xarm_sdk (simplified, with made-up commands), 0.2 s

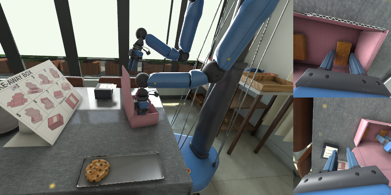R 451 -233 218, 29 12 -95, -37 93 0, 30. L 455 62 25, 0 0 -100, -4 100 0, 47. Base. Camera 626 643 489, -28 -83 -48, -96 28 7
right.set_servo_cartesian([451.4, -233.5, 217.6, 180.0, 18.1, -158.4])
right.set_gripper_position(275)
left.set_servo_cartesian([454.7, 61.9, 24.9, 179.7, 0.1, -177.9])
left.set_gripper_position(429)
base.move(0.0, 0.0, 0.0)

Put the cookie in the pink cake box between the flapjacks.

right.set_servo_cartesian([451.5, -233.4, 217.6, 179.9, 18.1, -158.4])
left.set_servo_cartesian([454.7, 62.0, 35.2, 179.8, 0.1, -177.8])
base.move(-0.1, -0.1, 0.0)
